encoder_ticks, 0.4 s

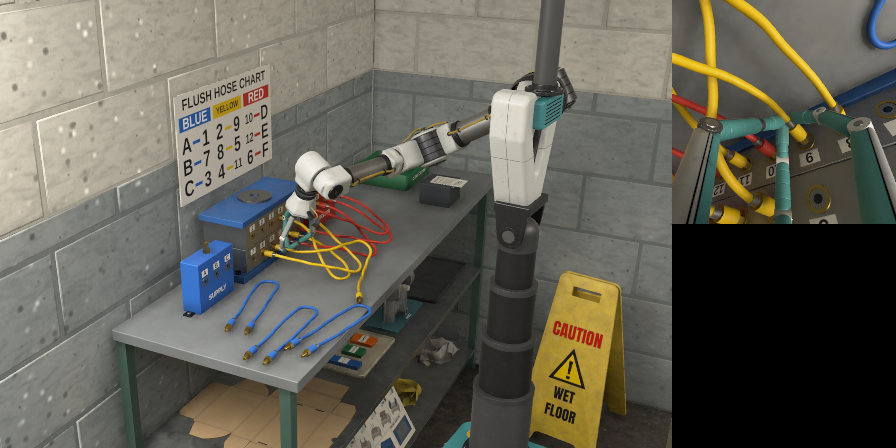R joints 58 4 -84 78 35 -86 39, 654 82 55, 38 -10 -92, 77 59 25, 3, tips 0 -5 197, 12 8 199, -4 0 196. Torso joints 498. Base. Camera -649 1847 1027, 50 -78 -38, -84 -54 1
2710,2097,1092,2930,2444,1074,2494,3,0,-5,197,12,8,199,-4,0,196,498,0,0,2048

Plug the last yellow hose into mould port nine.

2720,2081,1095,2892,2450,1088,2480,60,0,29,180,-34,-19,171,36,-21,170,498,0,0,2048
